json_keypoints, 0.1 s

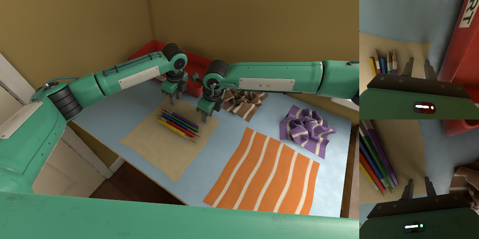R 551 -75 16, 0 0 -100, 83 -56 0, 30. L 633 60 14, 0 0 -100, 85 -52 0, 30. Base. Head 4 54. Camera 129 5 572, 58 4 -81, 7 -100 0
{"right": {"points": [550.1, -75.5, 136.3, 529.8, -61.1, 16.3, 571.2, -89.1, 16.3]}, "left": {"points": [633.5, 59.7, 134.4, 654.4, 46.7, 14.3, 612.1, 72.6, 14.4]}, "base": [0.0, 0.0, 0.000], "head": [0.071, 0.942]}

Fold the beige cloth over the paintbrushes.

{"right": {"points": [550.1, -75.7, 133.4, 529.7, -61.3, 13.4, 571.2, -89.3, 13.4]}, "left": {"points": [633.5, 59.4, 132.4, 654.4, 46.4, 12.3, 612.1, 72.4, 12.4]}, "base": [0.2, 0.1, 0.000]}
